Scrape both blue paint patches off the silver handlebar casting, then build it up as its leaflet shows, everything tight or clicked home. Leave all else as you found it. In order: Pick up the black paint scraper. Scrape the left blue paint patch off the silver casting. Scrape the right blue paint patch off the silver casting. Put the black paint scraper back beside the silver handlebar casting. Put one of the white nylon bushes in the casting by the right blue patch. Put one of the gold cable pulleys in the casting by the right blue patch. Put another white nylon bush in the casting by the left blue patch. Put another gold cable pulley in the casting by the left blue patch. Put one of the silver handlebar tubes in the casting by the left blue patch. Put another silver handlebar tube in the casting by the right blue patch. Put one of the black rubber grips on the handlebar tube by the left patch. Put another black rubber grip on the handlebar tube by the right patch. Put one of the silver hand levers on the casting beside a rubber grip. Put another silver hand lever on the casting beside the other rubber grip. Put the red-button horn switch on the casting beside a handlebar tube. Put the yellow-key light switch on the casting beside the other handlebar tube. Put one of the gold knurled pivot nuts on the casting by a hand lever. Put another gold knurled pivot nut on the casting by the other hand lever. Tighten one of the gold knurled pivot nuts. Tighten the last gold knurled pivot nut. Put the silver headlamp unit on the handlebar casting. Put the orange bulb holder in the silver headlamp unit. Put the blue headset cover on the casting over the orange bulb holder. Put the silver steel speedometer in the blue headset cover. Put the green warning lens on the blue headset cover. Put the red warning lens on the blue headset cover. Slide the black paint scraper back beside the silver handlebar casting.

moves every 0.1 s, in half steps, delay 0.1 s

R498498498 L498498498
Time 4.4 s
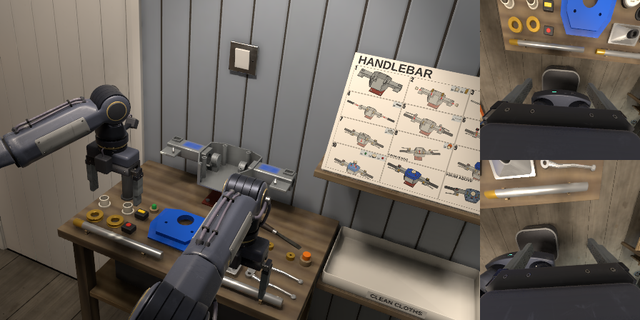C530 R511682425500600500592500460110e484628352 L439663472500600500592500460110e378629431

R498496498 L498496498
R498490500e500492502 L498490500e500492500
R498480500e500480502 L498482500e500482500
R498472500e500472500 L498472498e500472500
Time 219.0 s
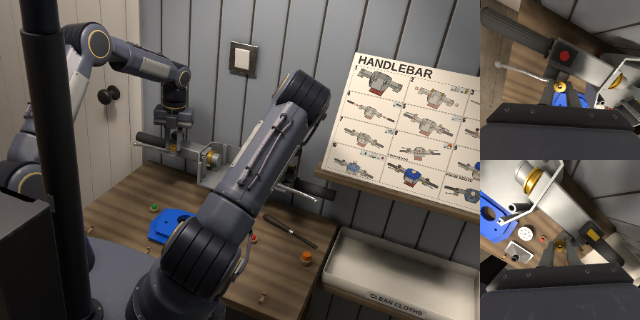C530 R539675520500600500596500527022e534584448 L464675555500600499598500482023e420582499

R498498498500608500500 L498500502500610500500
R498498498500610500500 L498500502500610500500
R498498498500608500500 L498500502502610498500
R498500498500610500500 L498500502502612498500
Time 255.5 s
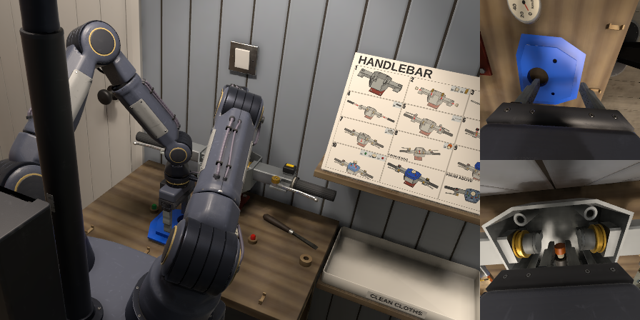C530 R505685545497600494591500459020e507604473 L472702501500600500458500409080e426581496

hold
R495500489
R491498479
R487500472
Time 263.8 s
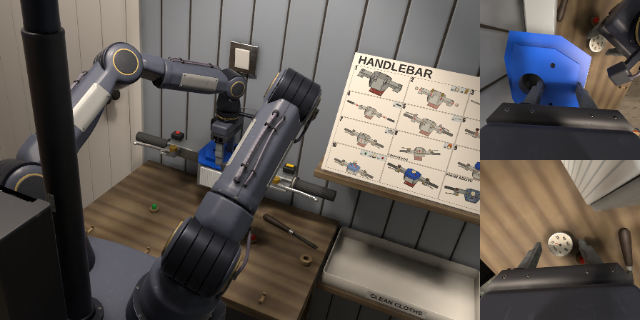C530 R509708505488598517581500558074e530585452 L503672540500600500458500409061e437594501

R500510498500500500460 L498492498500500500514
R498504498500500500460
R498500498500500500460
hold
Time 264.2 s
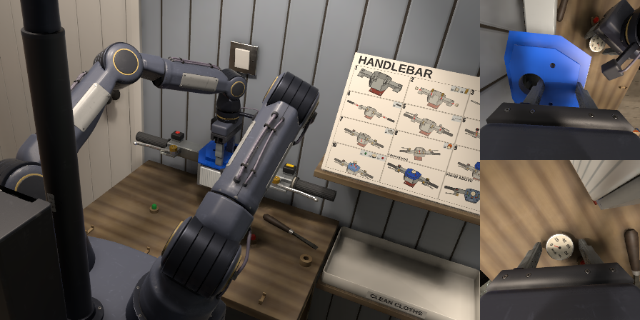C530 R509711505488598517581500558066e530588454 L503672540500600500458500409069e437593501

R498500498500500500460
R498500500500500500490
R498496500500500500490 L496496500
R498476500500500500490 L496472500500498500500
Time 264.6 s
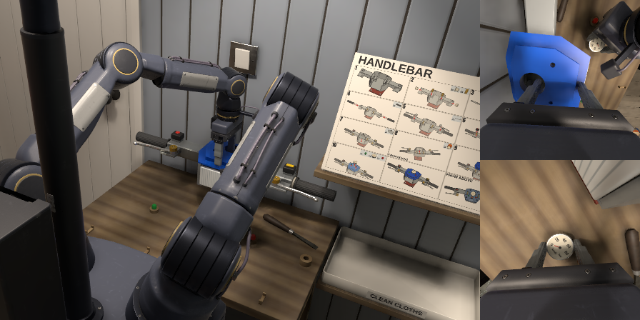C530 R509711505488598516581501558054e530588454 L503671540499600500458500409075e437594501

R500452498 L494450497
R502436498500500498500 L485452490500492498500
R506428503499500496500 L471468486500486498460
R513414512497502494500 L446488481500482496460e446464497
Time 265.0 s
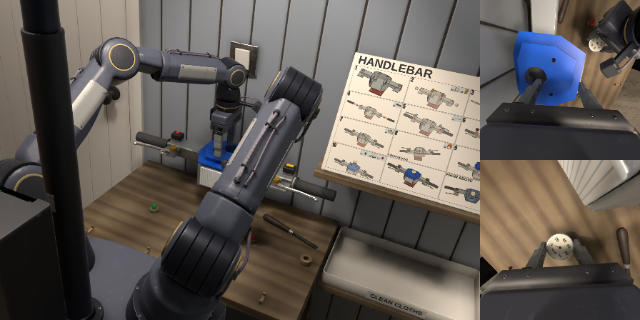C530 R510703505488598516581500558054e530583449 L501664539500600500461500408075e435590499

R522406519497502494500 L426506477499480496460
R523400525497502494500 L407524472499478496500
R524400531499502494500 L401540472499476496469
R517406540 L402554476499476496500
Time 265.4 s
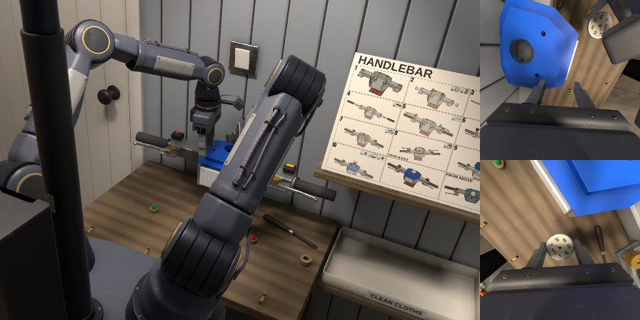C530 R515680510494599514582497557054e528574439 L484666534503600500477501403042e416578496

R510416550500500498500 L408562481499478496500
R501430561 L413570485499478496500
R489446571502500500500 L421576490499478496500
R480460584504500502500 L431586491499480496500
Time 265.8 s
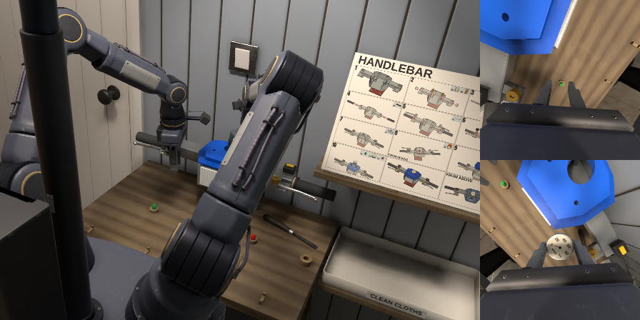C530 R516663522495599514582496557054e526575443 L464681530507600500495501400032e405577496

R475474592503498504500 L444590495500482496500
R472482595503498506500 L464586498500484498500
R471488591503500504500 L484570498500490498500
R475494575505498505500 L494540497500494498500
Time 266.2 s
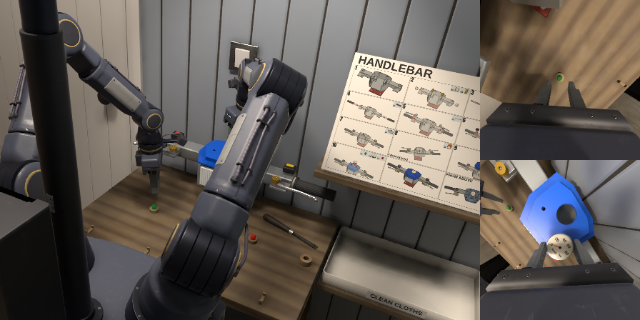C530 R511658542491598515582499557054e520586458 L454700530509600501508500400032e406583502

R481500554503498504500
R490518529
R495534509502500502500 L500498496
R500524500
